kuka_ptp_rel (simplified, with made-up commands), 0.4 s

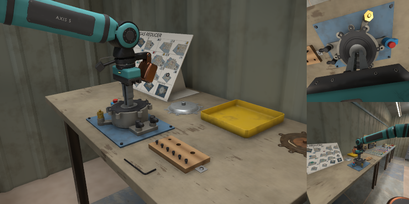R joints 8 7 101 0 72 -1, 698 -96 82, 0 0 -100, 13 99 0, 10. Base. Camera 194 -791 383, 62 70 -34, 74 -68 -5

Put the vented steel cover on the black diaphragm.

PTP_REL {A1 0.02, A2 0.49, A3 -1.69, A4 0.00, A5 1.20, A6 -0.02}
GRIP(19.8)
